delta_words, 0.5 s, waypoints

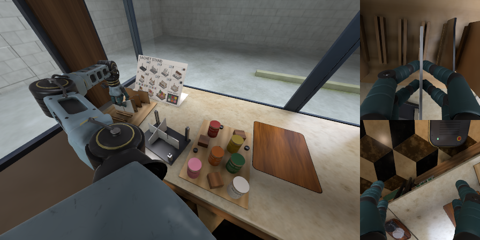R 427 234 -184, 0 100 0, -57 0 82, 112, tips 19 -66 131, 19 66 131, -19 66 131, -19 -66 131. L -350 454 589, 0 100 0, 26 0 96, 0, tips 19 8 130, 19 -5 131, -19 -6 130, -19 8 130. Base. Head 55 45. Camera 568, 0 71 71, 100 0 0

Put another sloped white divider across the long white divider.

R near 1 tipaway 0 L right 148 up 88 near 110 ccw 36t500481490i500529480m500526482r500470481 B500500500
